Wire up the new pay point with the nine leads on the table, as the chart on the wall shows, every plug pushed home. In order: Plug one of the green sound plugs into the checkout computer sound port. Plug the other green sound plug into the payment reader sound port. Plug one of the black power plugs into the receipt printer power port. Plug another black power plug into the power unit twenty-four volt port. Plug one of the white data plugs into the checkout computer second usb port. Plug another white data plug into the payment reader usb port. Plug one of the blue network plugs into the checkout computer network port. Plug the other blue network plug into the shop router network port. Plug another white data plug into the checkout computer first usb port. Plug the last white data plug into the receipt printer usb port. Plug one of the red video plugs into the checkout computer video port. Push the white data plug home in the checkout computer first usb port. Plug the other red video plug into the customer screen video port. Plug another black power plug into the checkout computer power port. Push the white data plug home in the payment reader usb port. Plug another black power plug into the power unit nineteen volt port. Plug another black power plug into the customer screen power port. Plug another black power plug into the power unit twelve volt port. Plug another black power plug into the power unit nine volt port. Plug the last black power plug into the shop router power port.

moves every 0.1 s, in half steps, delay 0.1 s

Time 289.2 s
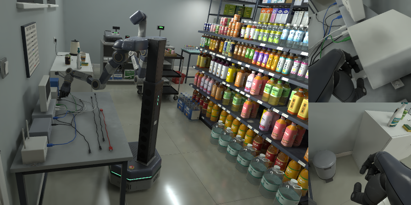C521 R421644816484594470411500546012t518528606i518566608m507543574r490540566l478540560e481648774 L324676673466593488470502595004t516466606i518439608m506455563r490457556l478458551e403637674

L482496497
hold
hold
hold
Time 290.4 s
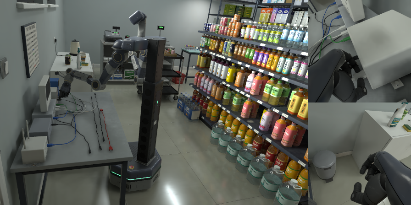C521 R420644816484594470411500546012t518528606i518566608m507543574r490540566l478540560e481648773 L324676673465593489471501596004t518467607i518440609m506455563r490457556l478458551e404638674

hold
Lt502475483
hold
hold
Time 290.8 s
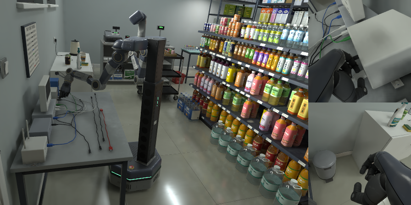C521 R420644816484594470411500546012t518528606i518566608m507543574r490540566l478540560e481648773 L324676673466593489471501596004t518466607i518440608m506455563r490457556l478458551e404638674

hold
hold
Lt501478485i505522484
Lt501478486i505522485
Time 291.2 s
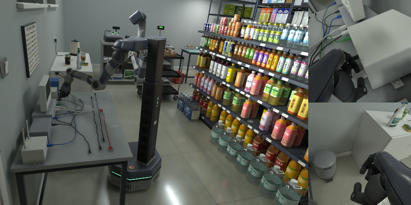C521 R420644816484594470411500546012t518528606i518566608m507543574r490540566l478540560e481648774 L324676673466593488471501596004t518466606i518440608m506455563r490457556l478458551e404638674

Lt500481488i504520487
Lt500483490i504518489
hold
Lt501480487i504521486
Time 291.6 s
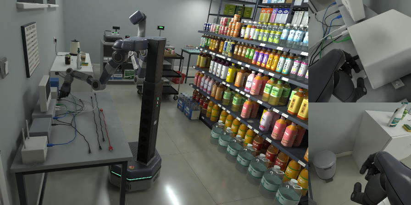C521 R420644816484594470411500546012t518528606i518566608m507543574r490540566l478540560e481648774 L324676673466593488471501596003t517466606i518440608m506455563r490457556l478458551e404638674

L498496499t502478486i505523484
L492496497i505522484
L490496497t501490495i502511494
Lt501501500i499500500
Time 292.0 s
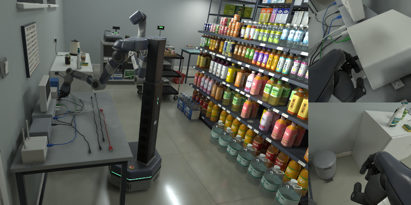C521 R421644816484594470411500546012t518528606i518566608m507543574r490540566l478540560e481648774 L324675673466593488471501596003t516466606i518439609m506455563r490457556l478458551e404638674

Lt502502500i500499500
Lt502504501i500498500
Lt501504500i500497499
L501500498t500505500i499495499m500501504r500501502l500501501
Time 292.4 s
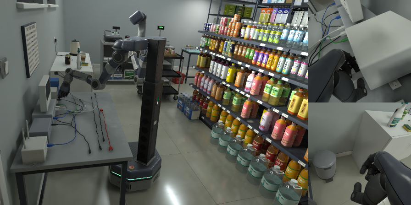C521 R420644816484594470411500546012t518528606i518566608m507543574r490540566l478540560e481648774 L322675673466593489471501596009t518469606i518436609m506455563r490457556l478458551e403637674

Li499495499m500501506r500502506l501502506
Li500498499m500500506r500501505l500501504
Lm500500506r500501503l501501503
Li500501500m500501505r500502504l500500502
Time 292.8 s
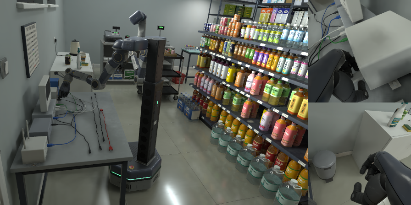C521 R420644816484594470411500546012t518528606i518566608m507543574r490540566l478540560e481648774 L323675673466593489471501596014t517473606i517432607m506455570r490459561l478460555e403637674

L506488499m500501504
L512476501
L519468504m500500501r500500502l501500502
L525464506m500500501
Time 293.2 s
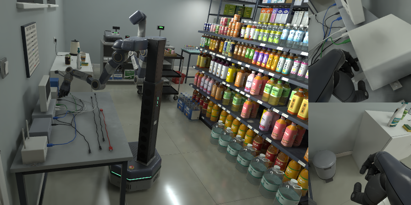C521 R420644816484594470411500546012t518528606i518566608m507543574r490540566l478540560e481648773 L325671673466593489471501596013t517473606i517433608m506456573r490461564l478460557e404638673

L521474505r500499501
Lr500499501l500500501
L503498500
L500498500
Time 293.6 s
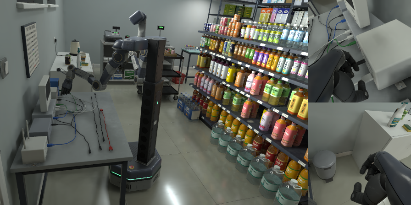C521 R420644816484594470411500546012t518528606i518566608m507543574r490540566l478540560e481648774 L327668674466593488471501596013t517473606i517433608m506457574r490460566l478460559e405639673

Lt500502500i500499500
L498512496503498500500l501501501
L494528488504496501500
L494532488504496501500
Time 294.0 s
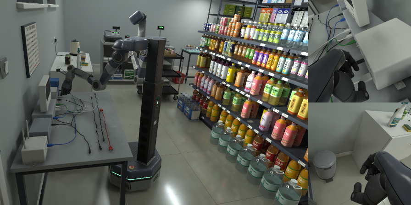C521 R420644816484594470411500546012t518528606i518566608m507543574r490540566l478540560e481648774 L326671673466593489470500595015t517475606i517432608m506456574r490460566l479461560e405639673

L497528493
L501524498
L503520500
L503512500
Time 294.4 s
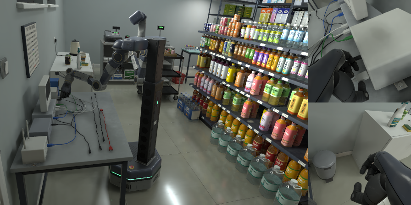C521 R420644816484594470411500546012t518528606i518566608m507543574r490540566l478540560e481648774 L326677672466593490469499595015t518475606i517432608m506456574r490460566l479461560e406639673

hold
L501502498
Lt500495500i500505500
hold
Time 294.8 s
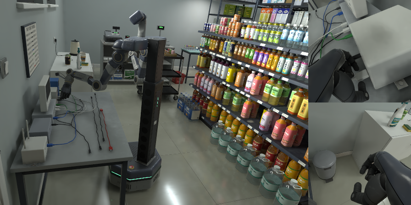C521 R420644816484594470411500546012t518528606i518566608m507543574r490540566l478540560e481648774 L326677672466593490469499595014t517474606i517433608m506456574r490460566l479461560e406639673

Li501505500
Lt500502500i501505500
Li501505500
Li500505500
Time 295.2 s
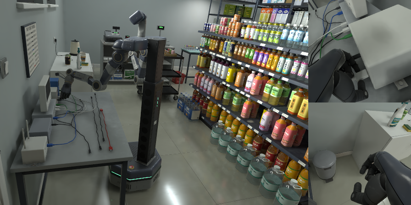C521 R420644816484594470411500546012t518528606i518566608m507543574r490540566l478540560e481648774 L326678672466593490469499595010t517473606i518440608m506456574r490460566l479461560e406639673

Li500505500
Li501505500
Li501503500
Lt500494498i501504497m500500499r500500499l500500499
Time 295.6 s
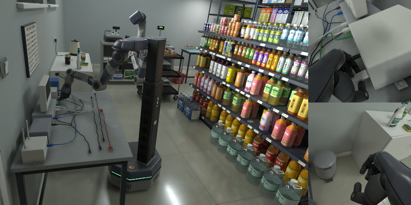C521 R420644816484594470411500546012t518528606i518566608m507543574r490540566l478540560e481648774 L326678672466593490469499595009t517474606i519444608m506456574r490460566l479461560e406639673

Lt501486495i502510492m500500497r500500497l500500498
Lt502480491i503516488l501500497
Li503517488m500500497r500500497
Lt502482491i502520487m500500497r500500497l501499497
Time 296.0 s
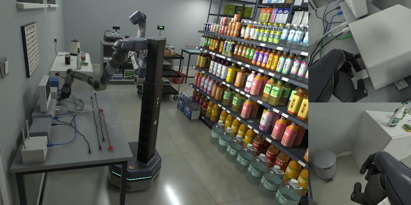C521 R420644816484594470411500546012t518528606i518566608m507543574r490540566l478540560e481648774 L326678672466593490469498595003t518468606i519443607m506456571r490460563l479461557e406639673

Lm500500497r500500497
Lm500500497r500500497l500500498
Lm500500497r500500497l500500498
hold
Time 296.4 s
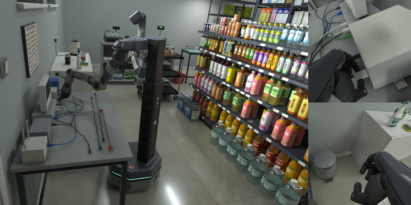C521 R420644816484594470411500546012t518528606i518566608m507543574r490540566l478540560e481648774 L326677672466593490469499595003t517468607i519443608m506456567r490460559l479460554e406639673

Lm500500497r500499497l500499498
L504500498
hold
Lm500499498r500499499l500499499
L502500497
hold
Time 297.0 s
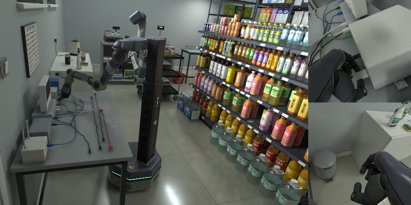C521 R420644816484594470411500546012t518528606i518566608m507543574r490540566l478540560e481648774 L326677672466593490469499595003t517468607i519443608m506456563r490459557l478459552e406639673

Lr499499499l500499499
Lt503482489i505522485
L501500498t504478486i506525481r500499499
L498500499
L495498496t504478485r500499500
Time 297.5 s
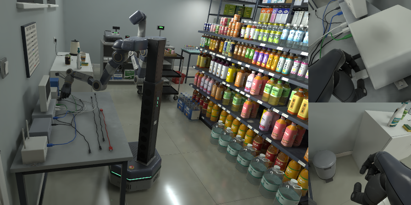C521 R420644816484594470411500546012t518528606i518566608m507543574r490540566l478540560e481648774 L326678672466593490469499595003t517468607i518443608m506455563r490458556l478458551e406639673

L492498497
L491498496
L488496496
L486496495
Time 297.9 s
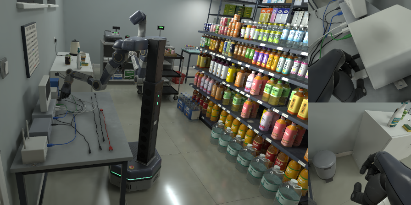C521 R421644817484594470411500546012t518528606i518566608m507543574r490540566l478540560e481648774 L325678672466594490469499595003t516467606i518443608m506455563r490457556l478458551e405638674

L484496496
L482496494
L480496493
hold
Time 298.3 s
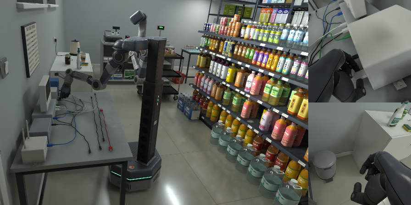C521 R421644817484594470411500546012t518528606i518566608m507543574r490540566l478540560e481648774 L325678672467594490469499595002t515466606i518442609m506455563r490457556l478458551e404638674

L480496493
hold
hold
L494496495
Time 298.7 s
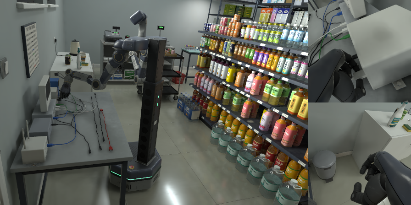C521 R421644817484594470411500546012t518528606i518566608m507543574r490540566l478540560e481648774 L324678672467594490468499595002t515466606i518442609m506455563r490457556l478458551e404638674

L504496495
L505498496
L507498497
hold
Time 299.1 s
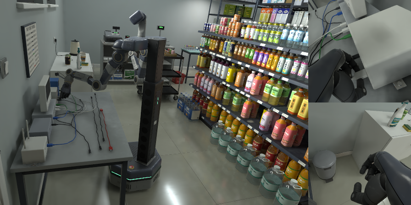C521 R420644817484594470411500546012t518528606i518566608m507543574r490540566l478540560e480648774 L325677672466593490469499595003t517467606i518442609m506455563r490457556l478458551e406639674

hold
Lt503478485i506525481
hold
L502500497
L498500496
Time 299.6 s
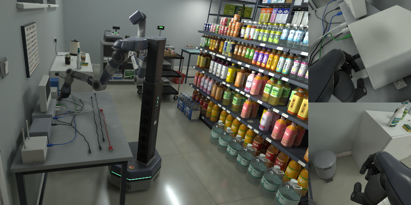C521 R420644816484594470411500546012t518528606i518566608m507543574r490540566l478540560e481648773 L325677672466593490469499595003t517467607i518442609m506455563r490457556l478458551e406639674

L492500494t502483489i504520486
Lt501494497i501508497
Lt501501500i500500501
Lt501503500i500499500
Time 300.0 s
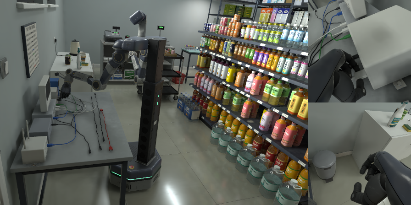C521 R421644817484594470411500546012t518528606i518566608m507543574r490540566l478540560e481648774 L325677672466593490469499595004t516467607i518441610m506455563r490457556l478458551e405638674

Lt501504500i500498499
Lt501504500i500497499
Lt501507500i499491499m500501505r500502503l500502503
Lt501507500i499493499m500501506r500503504l500501503
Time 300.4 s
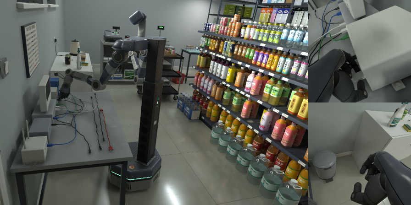C521 R420644816484594470411500546012t518528606i518566608m507543574r490540566l478540560e481648774 L324678672466593490469499595012t517473607i518437609m506456564r490458557l478458551e405638674

Lt500503499i499496499m500500507r500501505l501502506
L501498498t500498500m500500506r500501503l501501503
L501496498t500496500i500499500m500500505
L506486499m500500502r500500502l500500502
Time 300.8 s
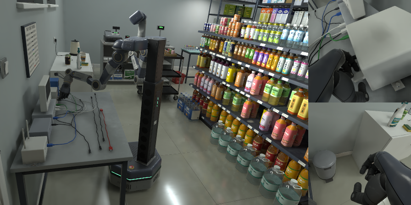C521 R420644816484594470411500546012t518528606i518566608m507543574r490540566l478540560e481648773 L324677672466593490469499595015t517475607i517433608m506456572r490460562l478460556e404638674

L512474501m500500503r500500502
L519466504r500500502
L523466506m500500501r500500502l500500502e503502492
L516478504r500500502
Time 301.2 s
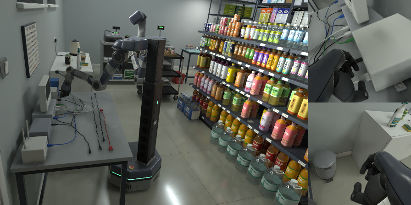C521 R420644816484594470411500546012t518528606i518566608m507543574r490540566l478540560e481648773 L327671673466593490469499595013t517473607i517432608m506456575r490460564l478460558e406639673

Lr500500502l501500501
hold
hold
L500498500l500501500
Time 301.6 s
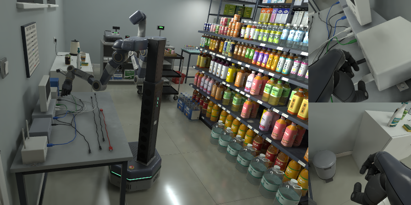C521 R420644816484594470411500546012t518528606i518566608m507543574r490540566l478540560e481648773 L328670673466593490469499595013t517473607i517432608m506456574r490460566l479460559e406639672

hold
L510492503500502500500
L529482508500506500500
L535478510500514500500
L529480511500522500500
